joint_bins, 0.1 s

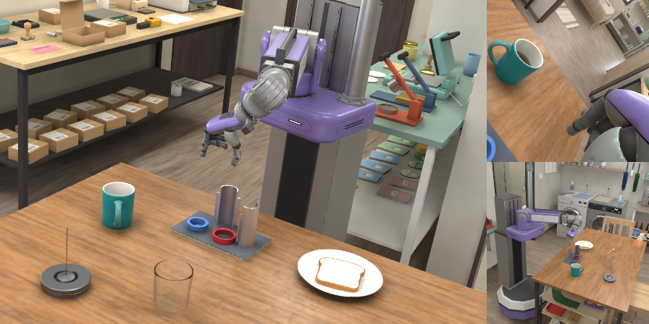R joints -29 91 29 -37 -107 91, 505 131 196, -19 -8 -98, 31 -95 2, 40, tips 15 7 122, 16 88 122, 7 36 87, -9 31 78, -19 32 71. Torso joints 631. Base. Camera 1748 1119 868, -74 -54 -39, -63 77 12

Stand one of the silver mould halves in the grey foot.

125 125 129 129 129 132 110 128 128 128 128 128 128 128 128 128 128 128 128 128 128 128 128 128 128 128
